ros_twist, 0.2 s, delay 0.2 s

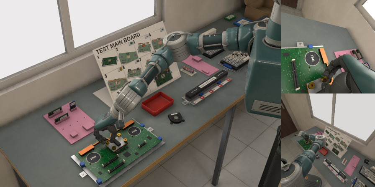R 575 139 856, -9 -3 -100, 98 20 -9, 15, tips 15 31 124, 23 61 125, 6 61 124, -10 43 56, -22 42 51. Base. Camera 188 949 1802, 23 -75 -63, -96 -29 0

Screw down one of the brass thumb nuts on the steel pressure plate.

twist: {linear: {x: -0.003, y: 0.005, z: -0.001}, angular: {x: 0.00, y: 0.00, z: 1.41}}
gripper: {position: 0.016}
thumb: {thumb_x: 0.001, thumb_y: -0.008, thumb_z: 0.005}
index: {index_x: 0.000, index_y: 0.000, index_z: 0.000}
middle: {middle_x: 0.000, middle_y: 0.000, middle_z: 0.000}
ring: {ring_x: 0.000, ring_y: 0.000, ring_z: 0.000}
little: {little_x: 0.000, little_y: 0.000, little_z: 0.000}
cmd_vel: {linear: {x: 0.000, y: 0.000}, angular: {z: 0.00}}
